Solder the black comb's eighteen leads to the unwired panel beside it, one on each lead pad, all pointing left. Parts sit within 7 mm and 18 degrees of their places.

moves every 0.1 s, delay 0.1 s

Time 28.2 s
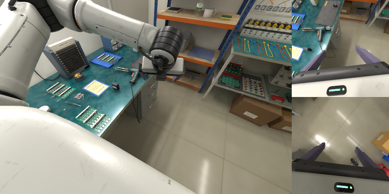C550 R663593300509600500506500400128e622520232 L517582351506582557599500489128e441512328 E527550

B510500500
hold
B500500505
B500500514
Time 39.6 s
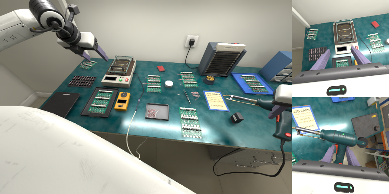C550 R627588301545589512579467447044e623509225 L434574382506582557600499491082e378534294 E527550

R475499498497484493500 L439511502500500501494e488524469
R475498498497484493500 L445525502500500500500
R474498498497484493500 L454539502500499500494
R473499497497484493500 L469551501
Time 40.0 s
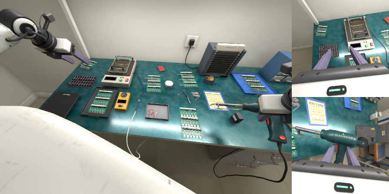C550 R616587300551584520585456470044e621506227 L408583383506582557600499491070e373544280 E527550

R473499497497484493500 L484556500500499501494e497506487
R471500498497484493500 L494553500e499503495
R470503498497484493500 L499545500501499500494
R472509498497485493500 L501533500
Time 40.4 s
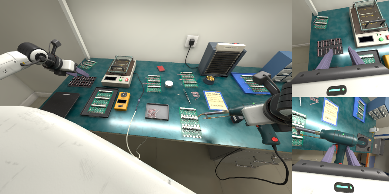C550 R603587299554579530584446493044e618504231 L402606383505582557600500492058e371546275 E527550

R476515497497487494500 L501522499500500500494
R485518498498492497500 L501511500
R495517499 L500503500500500500494
R500511500
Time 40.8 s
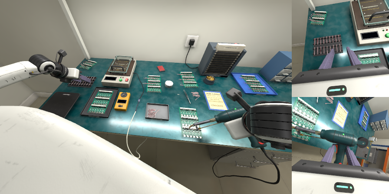C550 R595594298554576536579440508044e614505240 L402614383505582557600500492046e371545276 E527550

R500503500 L500500499500500500494
L500500500
L500500500500500500494
R500499500501500499500
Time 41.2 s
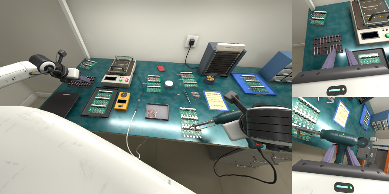C550 R595596298554576536580440508044e614506241 L402614383505582557600500492034e371545276 E527550

L500500500500500500494
hold
L500500500500500500494
hold
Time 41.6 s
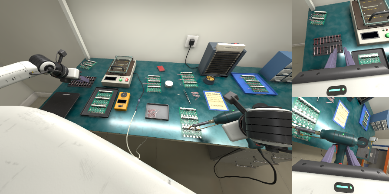C550 R595596298554576536579439508044e614506241 L402614383505582557600500492022e371545276 E527550

L500500500500500500494
hold
L500501500500500500494
L499506504
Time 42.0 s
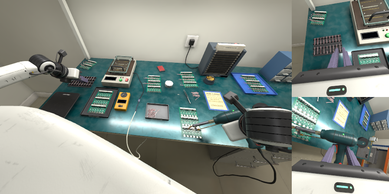C550 R595596298554576536579439508044e614506241 L402614383505582557600500492010e371545276 E527550

L499513508e502491511
L499519512500501500500e505486521
Re498497500 L500523515e507484524
L500520513e508488523
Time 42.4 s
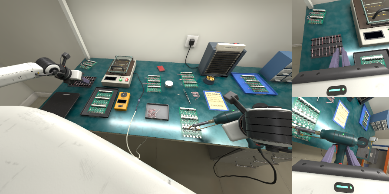C550 R595596298554576536579439508044e614506241 L402620387505582557600500491010e372541281 E527550

L501514509500500500503
L501507505
hold
L499500500500500500496
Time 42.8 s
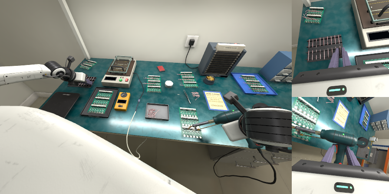C550 R595596298554576536579439508044e613506242 L402626391505582557600500491013e375538289 E527550

hold
hold
L500500500500500500497
hold
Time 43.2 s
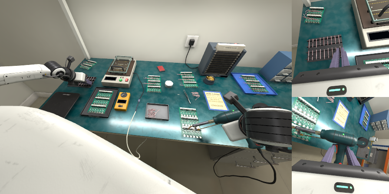C550 R595596298554576536579439508044e613506242 L402626391505582557600500491002e375538289 E527550

L500500499500500500497
hold
L500500500
L500498499500500500504
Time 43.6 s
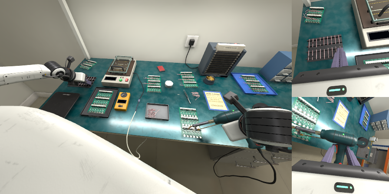C550 R595596298554576536579439508044e613506242 L402626391505582557600500491001e375538288 E527550

L500494496
L499492494
L499492494
L500494496
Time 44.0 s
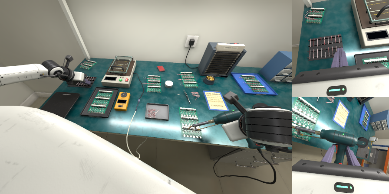C550 R595596298554576536579439508044e613506242 L402624389505582557600500491001e374539286 E527550

hold
hold
hold
L500490500
L503481499500502500500
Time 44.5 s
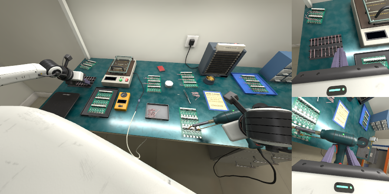C550 R595596298554576536579439508044e613506242 L402623388505582557600500491001e374539284 E527550

L516478494499506500500
L531479489498509500500
L544485484497512501500
L552493481497514501500
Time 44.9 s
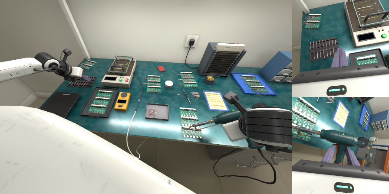C550 R595596298554576536579439508044e613506242 L409614386510583555599500483001e373539282 E527550

L553498481497515501500
L551500481496515501500
L550500482496516501500
L548501482496516501500
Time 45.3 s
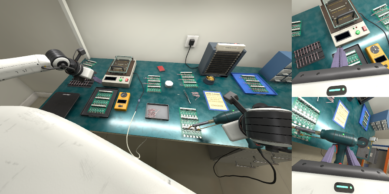C550 R595596298554576536579439508044e613506242 L432612377519586548593501462001e374537286 E527550

L546501481497515501500
L545500480497515501500
L544500480497515502500
L543501480497515502500
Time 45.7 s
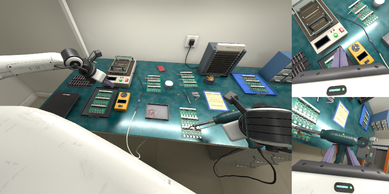C550 R595596298554576536579439508044e613506242 L452612369527588538581500441001e379536295 E527550

L541501478497515502500
Re499500500 L540500477497515502500e518492523
L540500476497515502500
L540499477498515502500
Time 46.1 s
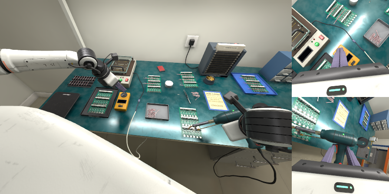C550 R595596298554576536579439508044e613505242 L471612360531591527565500424001e386534305 E527550

L539501475498515502500
L538501474498515503500
L538500472498515503500
L538500471499515502500e530492521
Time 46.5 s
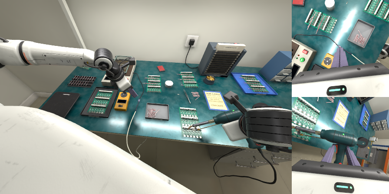C550 R595596298554576536579439508044e613505242 L488612349532593517547500411001e397531316 E527550

L537500470499515503500
L537500469499515503500
L537500467499515503500
L538500465499515503500
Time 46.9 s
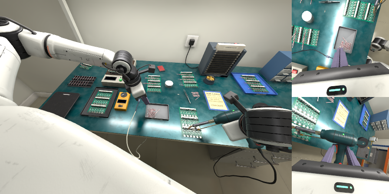C550 R595596298554576536579439508044e613505242 L505612336531595508525500403001e412528326 E527550

L539500464499514503500e549493514
L540501463499514503500
L543501462500515503500
L545503461500513502500
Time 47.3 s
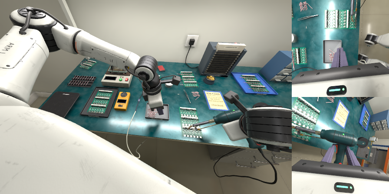C550 R595596298554576536579439508044e613505241 L523612320527596501503500400001e434525332 E527550

L541508467500508501500
L535511475
L526513486
L516513495e516506498
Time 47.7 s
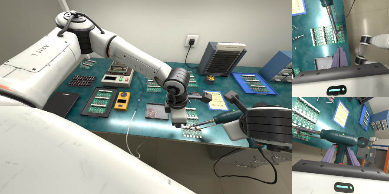C550 R595596298554576536579439508044e613505241 L541615306523597498490500401001e457528332 E527550

L507508500
L502502501
hold
hold
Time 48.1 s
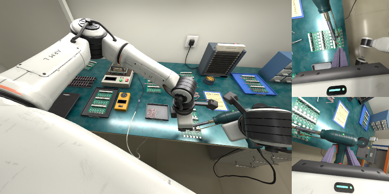C550 R595597298554576536579439508044e613506242 L545620304524597498490500401001e462531332 E527550

hold
R499504499 L497504500
R497509498500501500500 L495508501
R497511498 L496511501
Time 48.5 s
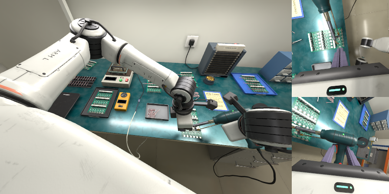C550 R595597298554576536579440508044e613506242 L545620304524597498490500401001e462531332 E527550

R497509498 L499511500
R498505499 L500506500
R499501500
L500500500
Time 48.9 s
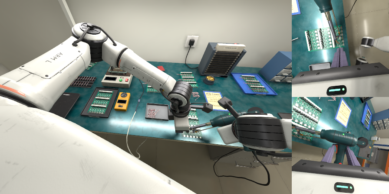C550 R594601297555576536579439507044e612509245 L544624305524597498490500401001e461533332 E527550

hold
hold
R498501500 L501503499
R497503501 L502506499
R497505501 L502507500
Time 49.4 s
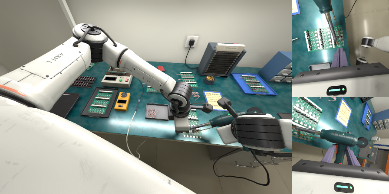C550 R593602298555576536579440507044e612509245 L544625304524597498490500401001e462533332 E527550

R497506501 L501506500
R498504500
R499503500 L500502500
hold
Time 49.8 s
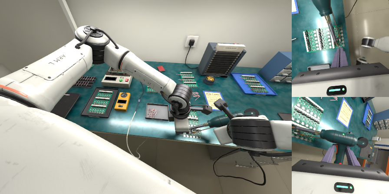C550 R593604298555576536579439507044e612511247 L544627304524597498490500401001e463535332 E527550

hold
hold
hold
hold
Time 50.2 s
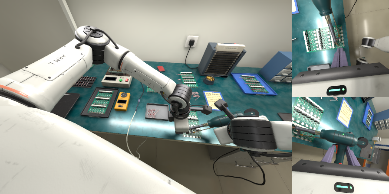C550 R593605298554576536580440507044e612511247 L544627305524597498490500401001e463535332 E527550

hold
hold
hold
hold
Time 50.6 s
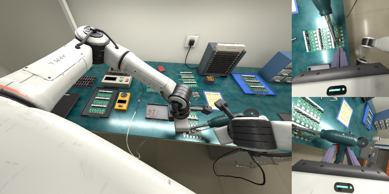C550 R593605298554576536580440507044e612511247 L544627305524597498490500401001e463535332 E527550

hold
hold
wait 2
R500500500
R502496500
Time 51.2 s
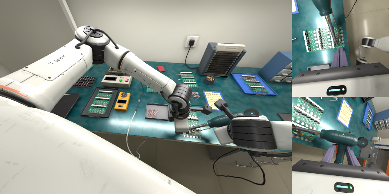C550 R593605298554576536580440507044e612511247 L544627305524597498490500401001e463535332 E527550

R506491499
R511491498500500500500
R513494497e512502483
R509497498e509505488
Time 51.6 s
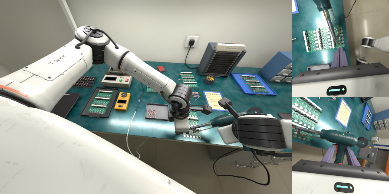C550 R595602297554576535580440507044e614509244 L544627304524597498490500401001e463535332 E527550

hold
hold
hold
hold
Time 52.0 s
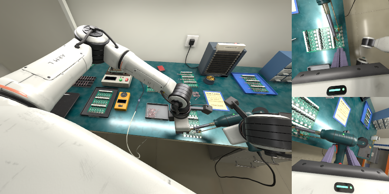C550 R597601297554576535580440507044e616510241 L544627304524597498490500401001e463535332 E527550

hold
hold
R500499500
hold
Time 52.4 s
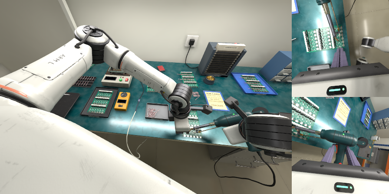C550 R597601297554576535580440507044e616510241 L544627304524597498490500401001e463535332 E527550

hold
R500499500500500500508 L500501500500500500510
L500501500500500500507
hold
R500499500500500500508
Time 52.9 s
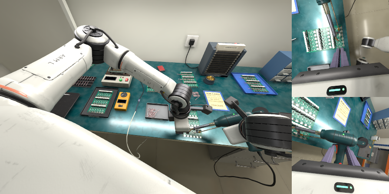C550 R597601297554576535580440508045e616510241 L544627304524597498490500401011e462535332 E527550

hold
hold
L499498501
L497490501
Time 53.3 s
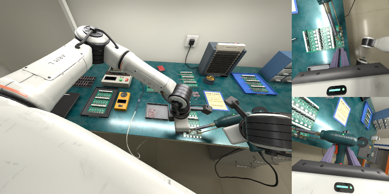C550 R597601297554576535580440508046e616510241 L544627304524597498490500401007e463535332 E527550

L493481502
L484474505500498500500e480480503
L472473512499495499500
L462480524499491498500
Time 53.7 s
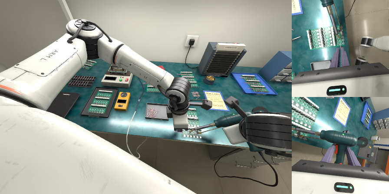C550 R597601297554576535580440508046e616510241 L541619306525597498491500400007e457530332 E527550

L456488534500487497500
L455495537500485497500
L457498537500485497500e445500490
L459499537501485497500e449499487
